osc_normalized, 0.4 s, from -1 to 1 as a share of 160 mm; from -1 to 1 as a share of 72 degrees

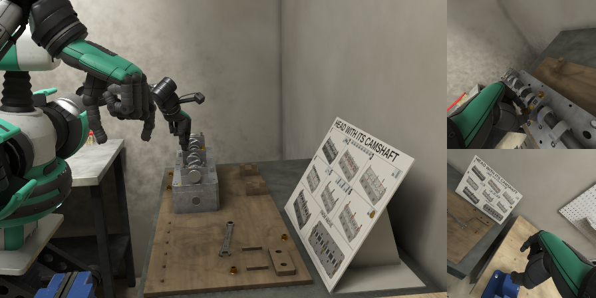R 348 -348 1214, 0 0 -100, 100 1 0, 30, tips 15 16 125, 15 78 126, 6 44 74, -10 40 66, -22 39 59. L 402 370 1011, 1 4 -100, -28 -96 -4, 0, tips 15 -36 124, 16 -59 126, 7 -43 72, -10 -41 64, -21 -39 58. Base. Camera 461 -945 1341, 5 97 -26, 100 -6 -5

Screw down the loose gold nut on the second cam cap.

[0.000, 0.000, 0.000, 0.000, 0.000, 0.000, 0.37, 0.000, 0.000, 0.000, 0.000, 0.000, 0.000, 0.000, 0.000, 0.000, 0.000, 0.000, 0.000, 0.000, 0.000, 0.000, 0.000, 0.000, 0.000, -0.003, -0.003, -0.707, 1.00, 0.000, -0.007, -0.001, 0.000, 0.007, -0.004, 0.000, -0.001, -0.017, 0.000, 0.001, -0.017, 0.004, -0.004, -0.016, 0.000, 0.000, 0.000]
